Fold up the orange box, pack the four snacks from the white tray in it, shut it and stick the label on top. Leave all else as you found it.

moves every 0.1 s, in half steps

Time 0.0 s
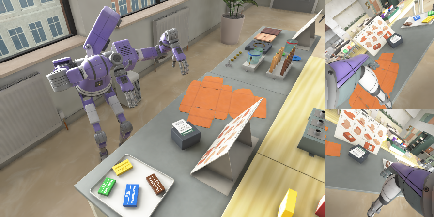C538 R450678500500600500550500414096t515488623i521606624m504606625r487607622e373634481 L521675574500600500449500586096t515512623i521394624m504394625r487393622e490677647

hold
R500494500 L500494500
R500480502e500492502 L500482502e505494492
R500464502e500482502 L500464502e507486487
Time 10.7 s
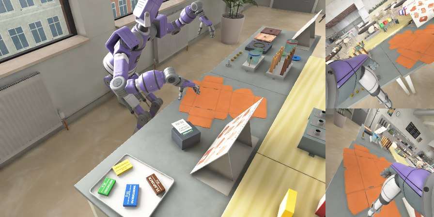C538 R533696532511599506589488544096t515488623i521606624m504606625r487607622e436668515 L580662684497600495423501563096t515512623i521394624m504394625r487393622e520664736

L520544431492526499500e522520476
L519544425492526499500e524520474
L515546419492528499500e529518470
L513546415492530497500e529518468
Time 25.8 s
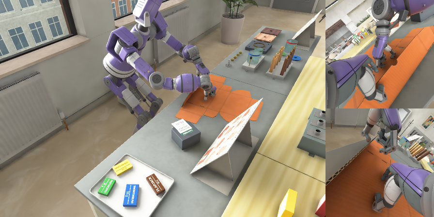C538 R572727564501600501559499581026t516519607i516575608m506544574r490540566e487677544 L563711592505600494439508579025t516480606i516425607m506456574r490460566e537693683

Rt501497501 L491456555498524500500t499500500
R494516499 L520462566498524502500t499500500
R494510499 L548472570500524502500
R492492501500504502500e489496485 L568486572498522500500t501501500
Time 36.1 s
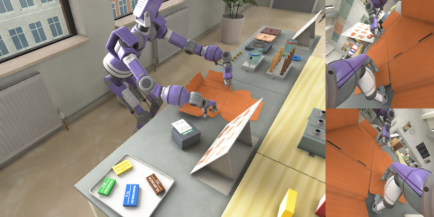C538 R569726520527596494571485569029t515516608i516576608m506544574r490540566e474676531 L612725595519596480522515596028t516484608i516425607m506456574r490460566e549677665

R507464515t501503498 L491464487t501497498e505490510
R510462519t502504498 L491462483e505490508
R514464523 L488466477t502496497e504494502
R516470527t503505498 L486470475
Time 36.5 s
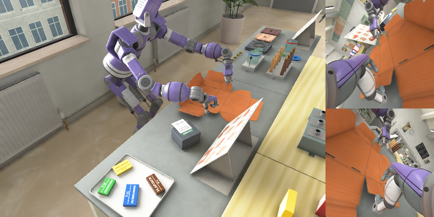C538 R570718522527596493571485569029t515516607i516576608m506544574r490540566e473674530 L610718594519596480522515596028t515483607i516425607m506456574r490460566e550676667

R517474532t503505498 L483474468t502496498
R519482536t503505498 L483482468t503497498
R523488540 L483490468t503498499
R524496542t503503499 L485496471
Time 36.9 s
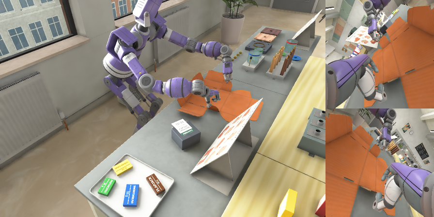C538 R573712526527596493571485569025t515520605i516576608m506544574r490540566e475673530 L608712589519596480522516596024t516479605i516425607m506456574r490460566e551674666

R524506542t503500500 L484502473
R524514544t503499501 L486504475t503502501
R524524544t503497502 L488506477
R524532542t503495503 L490508481t503504502
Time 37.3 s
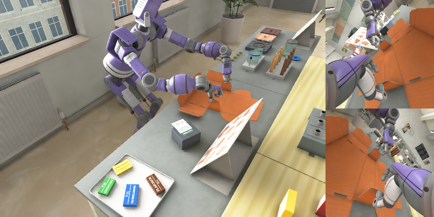C538 R579711537527596494570485569021t517524604i516576608m506544574r490540566e479673533 L605710583519596480522516596023t516478605i516425607m506456574r490460566e550674664

R523536540t501493503 L491510485t503504502
R522528542 L491512489
R521534536t499497501 L495514493t502504502
R519536530 Lt502504502
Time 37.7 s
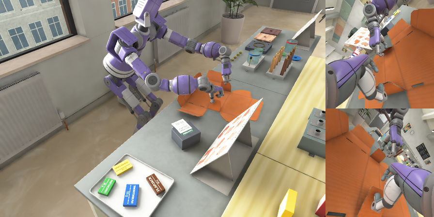C538 R583718545527596494571484569028t518517607i516576608m506544574r490540566e483676538 L603709580519596480522516596024t517479605i516425607m506456574r490460566e550675663

R514528521 Lt502505502
R507510511t499500500 Lt502505502
R500480502t499501500 L500516500t502506502
R491452491500502500500 L496518496t501506502
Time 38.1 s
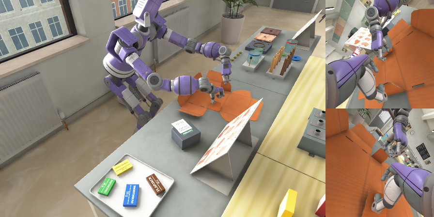C538 R585721548527596494571484569028t517517607i516576608m506544574r490540566e484677540 L603709580519596480522516596024t517480606i516425607m506456574r490460566e550674662

R474438480502504502500t499501499 L491524487
R452442470504504504500t499501499e458482452 L486532477
R433450458503506506500 L481540468
R422462455505508508500t500501500 L479548464t501507501
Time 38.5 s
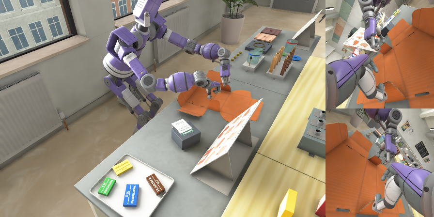C538 R577708543525597494573485567027t516518606i516576608m506544574r490540566e474674530 L601710576519596480523516596023t517479606i516425607m506456574r490460566e549675659

R417470459505508508500 L481542462t500505500
R411470462505508508500 L479534464t500501500
R408482476505508508500 L482532474
R406496494505508508500 L490524481t501498499
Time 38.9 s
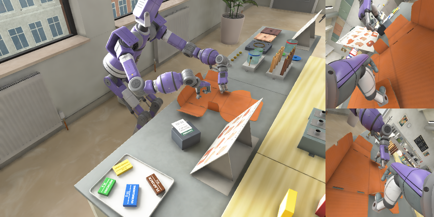C538 R558701535520598496578487562026t516518606i516576608m506544574r490540566e458673521 L596719569519596480522516596031t517486608i516425607m506456574r490460566e546678654

R403504510505508508500 L495500492
R402510520505506508500e406488478 L496468500t500497499
R402512524505506508500 L489448513504504502500t499497499
R400512523505508508500 L476442524509508507500
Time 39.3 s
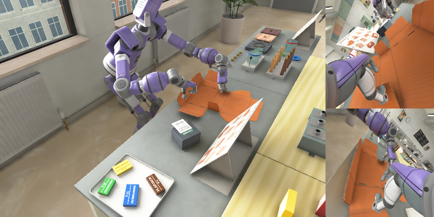C538 R537702537514599498582490557026t516518606i516576608m506544574r490540566e437671517 L595717568518596480523516596028t518484607i516425607m506456574r490460566e547677655

R402512524505508508500 L457454536515512513500
R402512524505508508500 L440472543521514518500t499499500
R404512524505508508500 L434482546523516518500
R408510522505506508500 L438486541521516516500e508492523
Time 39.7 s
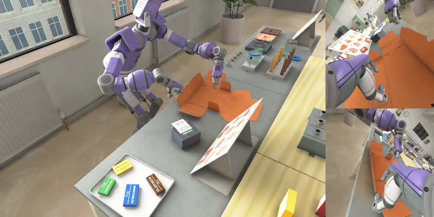C538 R515705543508600500586493551026t516518606i516576608m506544574r490540566e416661515 L584708576508599491530507595026t516482606i516425607m506456574r490460566e549676661

R428508516503504506500 L457492528515510511500
R453506510502504504500 L479496516509506509500
R477504506502502502500 L492500505
R492502501
